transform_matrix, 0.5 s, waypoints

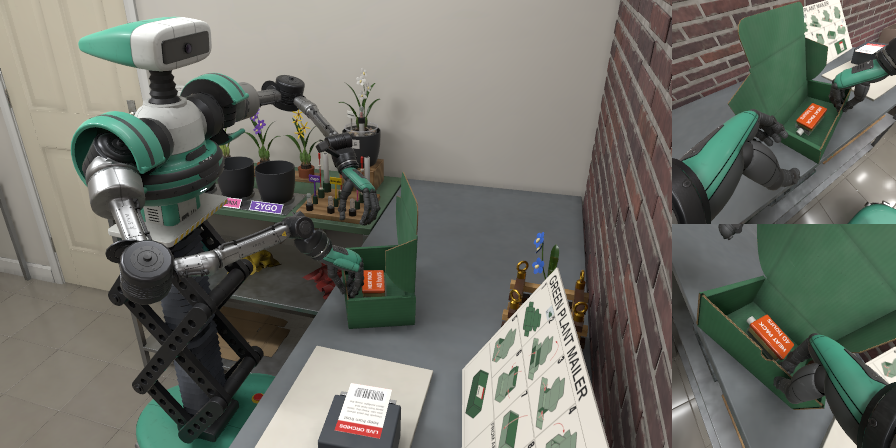R 488 -52 911, 4 2 -100, 83 55 4, 0, tips 17 38 123, 21 50 125, 8 48 124, -13 47 122, -28 49 109. L 432 166 990, -8 -45 -89, -97 25 -4, 51, tips 15 -14 125, 21 -80 126, 4 -80 125, -12 -81 121, -28 -83 110. Base. Camera 869 -1102 1650, -32 83 -45, 94 34 -4
right matrix: -0.554 0.832 0.037 0.488 0.833 0.553 0.021 -0.052 -0.003 0.042 -0.999 0.911; gripper: 0.000; thumb: 0.017 0.038 0.123; index: 0.021 0.050 0.125; middle: 0.008 0.048 0.124; ring: -0.013 0.047 0.122; little: -0.028 0.049 0.109
left matrix: -0.240 -0.968 -0.077 0.432 -0.860 0.249 -0.446 0.166 0.451 -0.040 -0.892 0.990; gripper: 0.051; thumb: 0.015 -0.014 0.125; index: 0.021 -0.080 0.126; middle: 0.004 -0.080 0.125; ring: -0.012 -0.081 0.121; little: -0.028 -0.083 0.110
base: 0.000 0.000 0.000

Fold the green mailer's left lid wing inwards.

right matrix: -0.555 0.831 0.029 0.487 0.832 0.555 0.019 -0.052 0.000 0.034 -0.999 0.906; thumb: 0.021 0.075 0.102; index: 0.018 0.023 0.110; middle: 0.005 0.038 0.118
left matrix: -0.044 -0.997 0.058 0.452 -0.777 -0.002 -0.630 0.189 0.628 -0.073 -0.775 0.990; little: -0.028 -0.083 0.109
